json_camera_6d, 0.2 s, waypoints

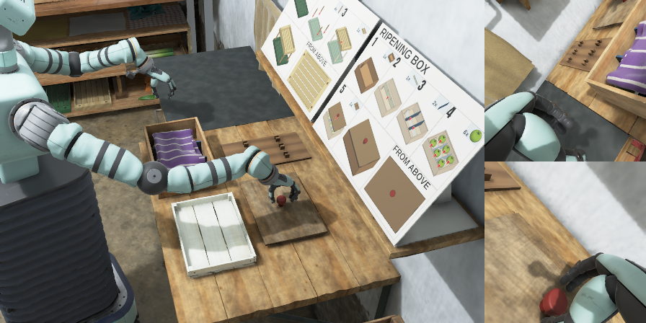R 124 114 1610, 0 77 63, 97 -15 19, 46, tips 12 10 104, 18 69 105, 3 69 106. L -285 -238 1879, 0 77 63, -100 3 -5, 30, tips 12 -18 105, 18 -60 105, 3 -61 105. Base. Camera 1149, 0 -78 -63
{"right": {"position": [0.124, 0.114, 1.610], "rotation": [-0.242, -0.614, 0.751, 0.970, -0.152, 0.188], "gripper": 0.046, "thumb": [0.012, 0.010, 0.104], "index": [0.018, 0.069, 0.105], "middle": [0.003, 0.069, 0.106]}, "left": {"position": [-0.285, -0.238, 1.879], "rotation": [0.058, 0.632, -0.773, -0.998, 0.034, -0.047], "gripper": 0.030, "thumb": [0.012, -0.018, 0.105], "index": [0.018, -0.060, 0.105], "middle": [0.003, -0.061, 0.105]}, "base": [0.000, 0.000, 0.000]}

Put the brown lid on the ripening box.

{"right": {"position": [0.124, 0.117, 1.612], "rotation": [-0.241, -0.614, 0.752, 0.970, -0.153, 0.187], "gripper": 0.046, "thumb": [0.012, 0.010, 0.105], "index": [0.018, 0.069, 0.105], "middle": [0.004, 0.069, 0.106]}, "left": {"position": [-0.285, -0.238, 1.879], "rotation": [0.058, 0.632, -0.773, -0.998, 0.035, -0.046], "gripper": 0.030, "thumb": [0.012, -0.018, 0.105], "index": [0.018, -0.060, 0.105], "middle": [0.003, -0.061, 0.105]}, "base": [0.000, 0.000, 0.000]}
